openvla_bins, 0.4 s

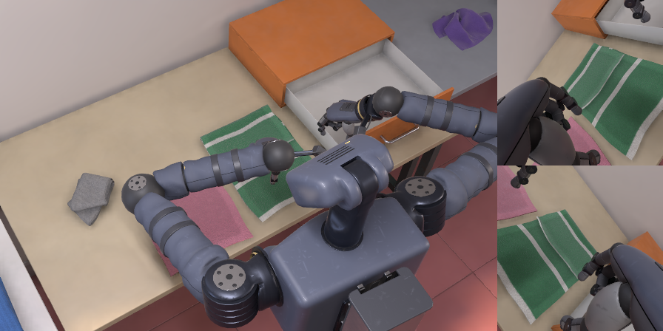R 226 -75 1802, -5 59 81, -84 -46 29, 33, tips 15 14 124, 15 80 125, 6 44 74, -10 40 66, -22 39 59. L 56 9 1730, -4 59 80, 16 80 -58, 33, tips 15 -14 124, 15 -80 125, 6 -43 74, -10 -40 66, -22 -39 60. Base. Camera 1615, 4 -59 -80

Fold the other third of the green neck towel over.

127 133 135 130 128 128 75 128 133 128 128 124 128 128 128 128 128 128 128 128 128 128 128 133 135 128 128 128 75 128 124 128 128 132 128 128 128 128 128 128 128 128 128 128 128 128 128
